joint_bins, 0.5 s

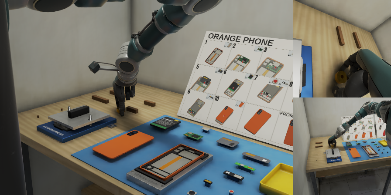R joints 62 88 -100 94 40 -25 66, 441 -526 16, 0 -2 -100, 93 -37 1, 26, tips 15 18 124, 15 75 126, 6 44 74, -10 41 66, -22 39 59. Torso joints 748. Base. Camera -471 23 409, 77 -55 -31, -58 -81 1

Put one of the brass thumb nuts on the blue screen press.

128 129 128 129 129 127 127 51 128 132 128 128 123 128 128 128 128 128 128 128 128 128 128 128 128 128 128
